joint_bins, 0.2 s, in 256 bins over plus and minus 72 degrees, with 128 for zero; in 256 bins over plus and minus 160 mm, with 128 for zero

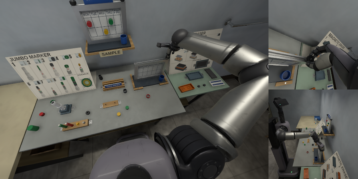R joints 135 60 42 94 -103 -63 66, 561 -339 1008, -1 1 -100, 85 -52 -1, 19, tips 13 25 104, 20 56 105, 5 57 105, -9 36 47. Torso joints 754. Base. Head -12 59. Camera 117 -16 1411, 50 -10 -86, -20 -98 0

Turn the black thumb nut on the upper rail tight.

121 114 129 117 134 108 162 13 128 128 128 128 128 128 128 128 128 128 128 128 128 128 128 128 128 128
